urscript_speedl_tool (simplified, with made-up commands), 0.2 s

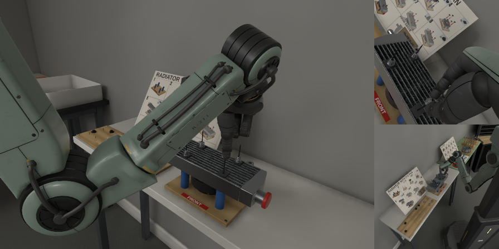R 105 268 490, 0 100 0, 22 0 97, 0, tips 20 43 149, 22 70 151, 8 54 80, -14 50 71. Base. Camera 445, 1 39 92, 100 -4 0

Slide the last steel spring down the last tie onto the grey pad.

speedl(in_tool([0.001, 0.000, 0.072, 0.00, 0.00, 0.00]), a=5)
rq_move(255)
set_thumb([0.000, 0.000, 0.000])
set_index([0.000, 0.000, 0.000])
set_middle([0.000, 0.000, 0.000])
set_ring([0.000, 0.000, 0.000])
set_base([0.000, 0.000, 0.00])
